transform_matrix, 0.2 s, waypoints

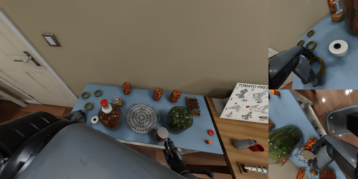R 282 -107 155, 80 59 -11, -9 -7 -99, 27, tips 17 25 123, 25 69 125, 6 69 124, -13 40 66. L 183 524 17, 0 0 -100, -92 -38 0, 77, tips 17 0 124, 28 -93 125, 6 -95 125, -13 -40 67. Base. Head 25 53. Camera 118 32 770, 54 25 -80, 42 -91 0
right matrix: 0.598 -0.085 0.797 0.282 -0.802 -0.066 0.594 -0.107 0.001 -0.994 -0.108 0.155; gripper: 0.027; thumb: 0.017 0.025 0.123; index: 0.025 0.069 0.125; middle: 0.006 0.069 0.124; ring: -0.013 0.040 0.066
left matrix: 0.382 -0.924 0.003 0.183 -0.924 -0.382 -0.005 0.524 0.006 -0.001 -1.000 0.017; gripper: 0.077; thumb: 0.017 0.000 0.124; index: 0.028 -0.093 0.125; middle: 0.006 -0.095 0.125; ring: -0.013 -0.040 0.067
base: 0.000 0.000 0.000
head: 0.435 0.926

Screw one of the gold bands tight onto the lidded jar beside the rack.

right matrix: 0.634 0.050 0.771 0.268 -0.754 -0.179 0.632 -0.118 0.170 -0.983 -0.075 0.152; gripper: 0.057; thumb: 0.017 0.008 0.123; index: 0.027 0.086 0.125; middle: 0.006 0.086 0.124
left matrix: 0.382 -0.924 0.004 0.183 -0.924 -0.382 -0.005 0.524 0.006 -0.002 -1.000 0.018; gripper: 0.053; thumb: 0.017 -0.011 0.124; index: 0.027 -0.082 0.125; middle: 0.006 -0.083 0.125; ring: -0.013 -0.040 0.066
